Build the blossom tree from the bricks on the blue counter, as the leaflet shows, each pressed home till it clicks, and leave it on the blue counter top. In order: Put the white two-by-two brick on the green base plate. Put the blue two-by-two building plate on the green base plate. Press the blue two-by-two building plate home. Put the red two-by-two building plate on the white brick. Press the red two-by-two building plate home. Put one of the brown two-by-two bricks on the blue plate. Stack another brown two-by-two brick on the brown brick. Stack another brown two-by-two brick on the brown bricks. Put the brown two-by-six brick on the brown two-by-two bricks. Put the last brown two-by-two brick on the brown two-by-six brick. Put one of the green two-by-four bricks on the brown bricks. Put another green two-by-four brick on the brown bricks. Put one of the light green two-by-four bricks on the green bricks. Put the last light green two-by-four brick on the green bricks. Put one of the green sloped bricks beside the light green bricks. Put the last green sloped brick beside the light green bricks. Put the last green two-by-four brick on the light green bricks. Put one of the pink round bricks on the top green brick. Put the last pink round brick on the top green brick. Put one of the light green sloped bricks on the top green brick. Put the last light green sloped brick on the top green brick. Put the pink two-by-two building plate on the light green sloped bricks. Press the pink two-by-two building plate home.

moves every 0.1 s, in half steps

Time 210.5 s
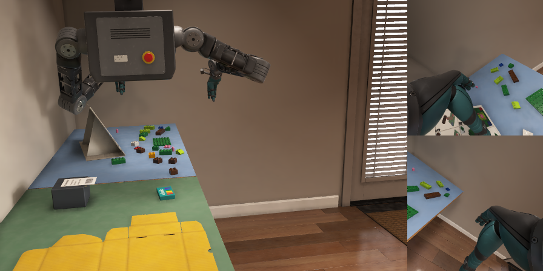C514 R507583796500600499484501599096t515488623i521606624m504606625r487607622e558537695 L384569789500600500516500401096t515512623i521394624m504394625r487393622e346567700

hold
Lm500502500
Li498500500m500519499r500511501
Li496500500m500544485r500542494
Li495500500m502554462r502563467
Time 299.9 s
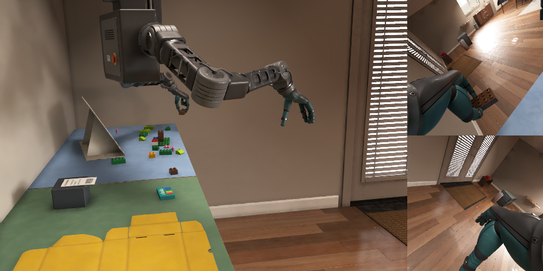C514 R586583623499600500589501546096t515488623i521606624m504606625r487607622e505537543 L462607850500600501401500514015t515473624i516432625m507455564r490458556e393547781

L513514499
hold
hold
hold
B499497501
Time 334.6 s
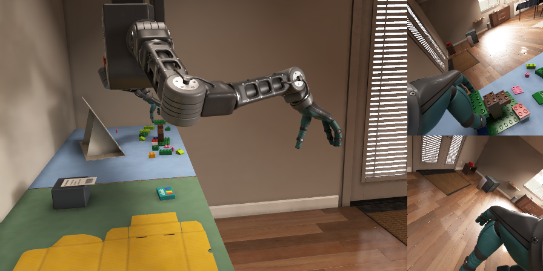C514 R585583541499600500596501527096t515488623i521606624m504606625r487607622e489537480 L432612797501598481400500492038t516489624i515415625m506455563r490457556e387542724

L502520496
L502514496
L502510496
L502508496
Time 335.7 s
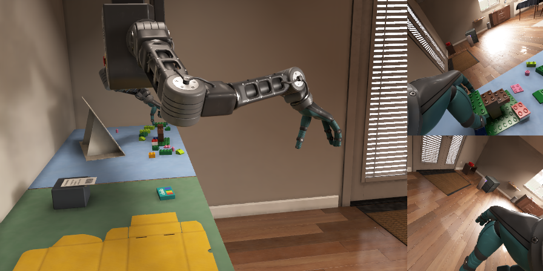C514 R585583542499600500596501527096t515488623i521606624m504606625r487607622e489537480 L433615796501598481400500492039t516489624i515416625m506455563r490457556e388543724

hold
L498508497t500481498i501519499
L497514495t501468494i502531495m500500501r500500501
L496518493t503460489i504539490
L495522489t503459489i505540490r499500500
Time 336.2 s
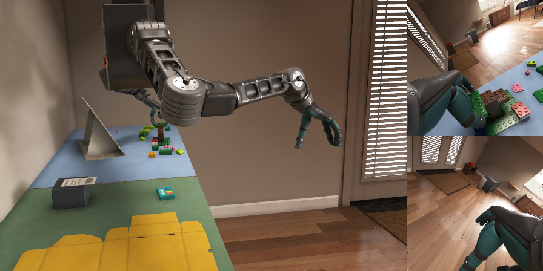C514 R585583542499600500596501527096t515488623i521606624m504606625r487607622e489537480 L433616796501598481400500492037t515488624i515416626m506455564r490457557e388544724

L493524485t503459489i505541489m500500499r500500499
L493524485
L492524484
hold
hold
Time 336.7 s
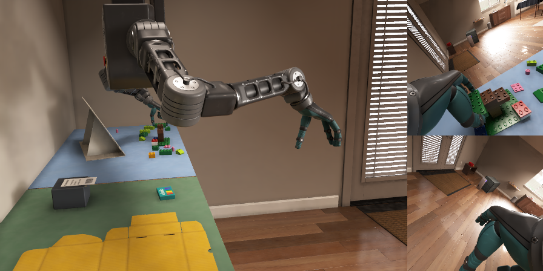C514 R585583542499600500596501527096t515488623i521606624m504606625r487607622e489537480 L433617796502598482400500491037t515487624i517416626m506455563r490457556e387544723

L495516489t502469493i501532493
L498510492t501489499i500511499
L499506498t500501500i500499500
L501500502t501503500i502497501
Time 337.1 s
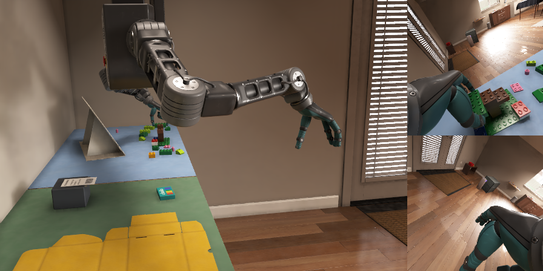C514 R585583542499600500596501527096t515488623i521606624m504606625r487607622e489537480 L433617796501598481400500492040t515489624i516413625m506455563r490457556e388544724

L501498502t500505500i501496501
L501492502t500506500i500498500m500501503r500501502
L499470503t500511500i499492500m500501505r500502504
L495448508502494499500t500510500i498494499m500501507r500501505
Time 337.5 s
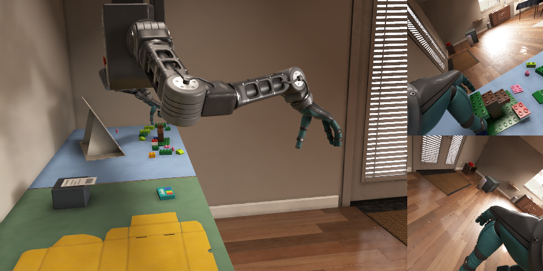C514 R585583541499600500596501527096t515488623i521606624m504606625r487607622e489537480 L433613796501598481400500492052t515498624i516406626m506456566r490459559e387543724

L471450529508470502500t500506500i499497499m500500506r500501506e459480483
L444468555515444502500m500500506r500501506
L431490568520430506500
L434508568521428508500i499500500
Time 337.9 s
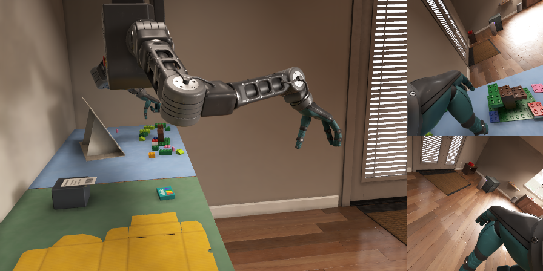C514 R584583541499600500596501527096t515488623i521606624m504606625r487607622e489537480 L424607805503599490408499461056t515502624i516405625m506457573r490460565e379541719

L440520567521426511500m500500501r500500501
L439528565520426514500
L443536565518426517500e493486504
L447548563514426519500
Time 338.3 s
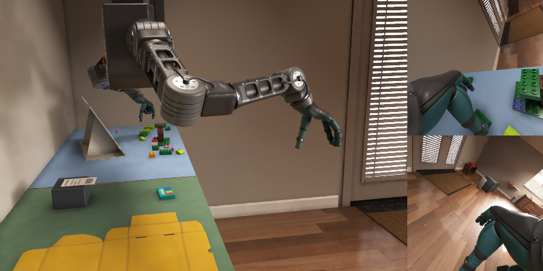C514 R585583541499600500596501527096t515488623i521606624m504606625r487607622e489537480 L410613820494600503444499417056t515502624i515405625m506457574r490460566e376540716

L458564554514432519500
L468574540510440517500
L484568524507460512500
L495552510504480507500
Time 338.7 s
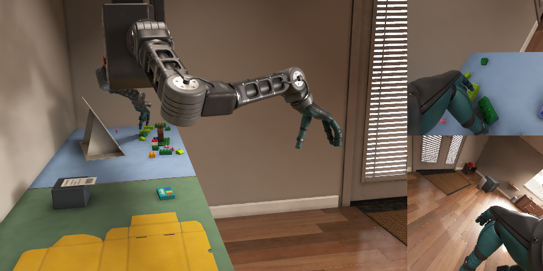C514 R585583541499600500596501527096t515488623i521606624m504606625r487607622e489537480 L404625827483598504474500403056t515502624i515405625m506457574r490460566e384543721

L499528503503494505500
L500512500
hold
hold
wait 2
